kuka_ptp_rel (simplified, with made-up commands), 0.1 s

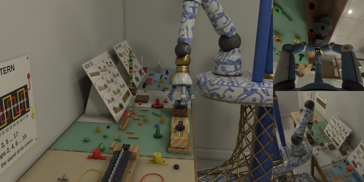R joints -28 31 22 129 7 10 -120, 295 325 75, -1 29 -96, -93 36 12, 16, tips 0 -19 133, 14 9 133, -10 6 131. Torso joints 567. Base. Camera 300 1599 503, 15 -95 -27, -99 -15 -1

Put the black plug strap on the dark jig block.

PTP_REL {A1 -0.11, A2 0.46, A3 -0.12, A4 -0.03, A5 -0.12, A6 -0.42, A7 0.02}
GRIP(12.0)
